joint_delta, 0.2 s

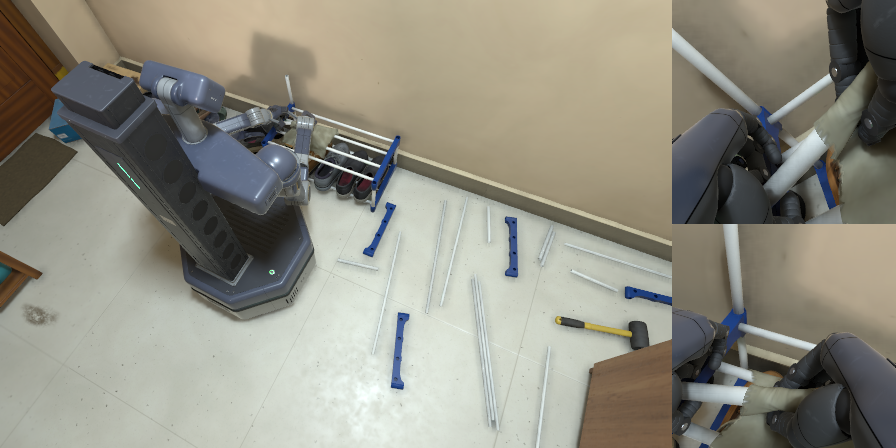R joints -25 29 1 63 11 -47 28, 582 83 249, -1 50 -87, 100 3 1, 0, tips 15 37 124, 22 49 125, 5 48 125, -12 48 121, -28 49 109. L joints 47 37 -86 79 1 -48 52, 585 172 223, 20 0 -98, -98 -6 -20, 17, tips 17 -25 107, 17 -70 108, 6 -43 74, -9 -41 66, -22 -39 59. Torso joints 42. Base. Camera -406 -697 1586, 40 26 -88, 46 -89 -5

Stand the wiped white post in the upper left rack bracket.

R500500500500500500500501t501513496i498491496m499497498r500499500l500501501 L502495498498492504503504t500504499i500499500m500500500r500500500l500500500 B500500500
